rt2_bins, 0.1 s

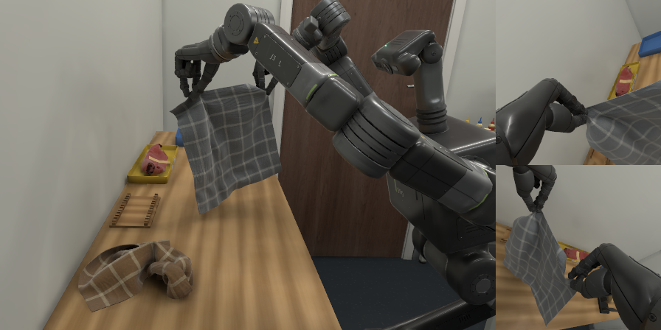R 492 -114 1101, 16 -7 -98, 90 -39 17, 0, tips 14 38 125, 26 49 125, 6 51 127, -10 43 56, -22 42 51. L 665 -13 1101, 26 -28 -92, -63 67 -38, 0, tips 13 -37 126, 24 -47 125, 5 -51 127, -10 -42 56, -22 -42 51. Base. Camera 625 873 1231, -10 -94 -32, -99 8 6

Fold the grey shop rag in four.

0 126 129 127 128 128 122 255 128 128 128 128 128 128 128 128 128 128 128 128 128 128 128 129 121 127 127 127 123 255 128 128 128 128 128 128 128 128 128 128 128 128 128 128 128 128 128 128
